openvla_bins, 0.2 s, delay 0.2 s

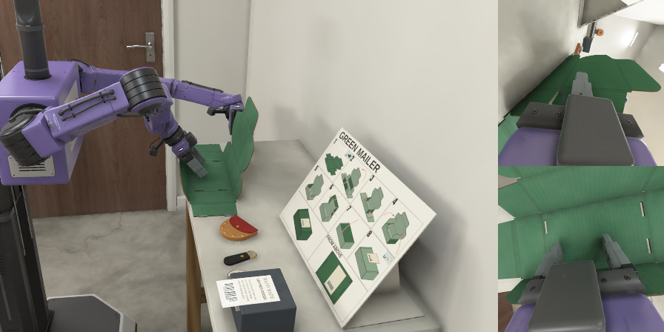R -154 2 1525, 56 68 47, 17 46 -87, 79. L -27 -101 1575, 16 61 -78, 8 -80 -60, 0. Base. Camera 1606, 6 -89 -46

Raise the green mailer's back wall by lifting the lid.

128 128 128 128 128 128 214 106 135 127 128 128 128 0 128 128 128
